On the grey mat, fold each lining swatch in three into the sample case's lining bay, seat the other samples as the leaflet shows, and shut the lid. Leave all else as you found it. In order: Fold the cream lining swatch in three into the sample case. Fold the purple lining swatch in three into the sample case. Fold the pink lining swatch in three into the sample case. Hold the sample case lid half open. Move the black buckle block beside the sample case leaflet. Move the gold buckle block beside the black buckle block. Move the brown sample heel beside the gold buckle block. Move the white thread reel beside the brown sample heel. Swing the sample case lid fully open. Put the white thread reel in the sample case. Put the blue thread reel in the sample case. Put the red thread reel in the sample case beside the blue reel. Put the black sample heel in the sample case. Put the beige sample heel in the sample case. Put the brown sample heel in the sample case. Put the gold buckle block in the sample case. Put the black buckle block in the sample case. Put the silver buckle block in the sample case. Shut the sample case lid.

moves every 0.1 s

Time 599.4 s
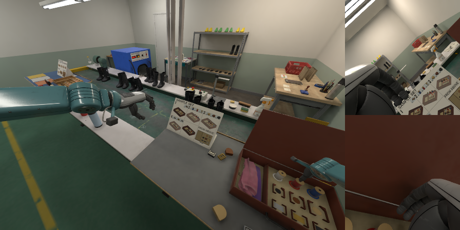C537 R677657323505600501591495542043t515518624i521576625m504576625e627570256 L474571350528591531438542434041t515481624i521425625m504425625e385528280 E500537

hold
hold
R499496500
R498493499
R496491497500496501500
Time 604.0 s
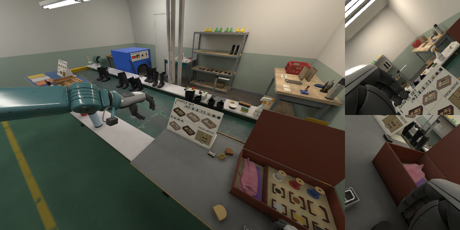C537 R611671267500600506515494599052t515513624i521581625m504580625e635559233 L474571350528591531438542434041t515481624i521425625m504425625e385528280 E500537

R500506501
R500506501
R500505501501500500500
R500505500
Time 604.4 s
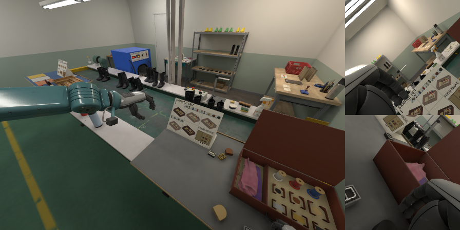C537 R611674268501600507515493599052t515513624i521581625m504580625e635561234 L474571350528591531438542434041t515481624i521425625m504425625e385528280 E500537

R500506500e498506505
R500506500
R501505501
R500506500
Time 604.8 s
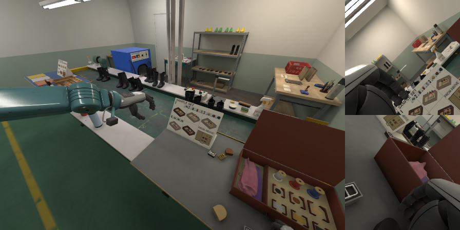C537 R611676268501600507515493599052t515513624i521580625m504580625e634564235 L474571350528591531438542434041t515481624i521425625m504425625e385528280 E500537

R500506501
R500506501
R500505500
R500505500
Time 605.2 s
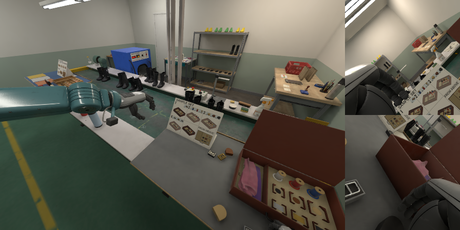C537 R611679268501600507515493599052t515513624i521580625m504580625e633566235 L474571350528591531438542434041t515481624i521425625m504425625e385528280 E500537

R500506500
R500506501
R500506501
R500505500
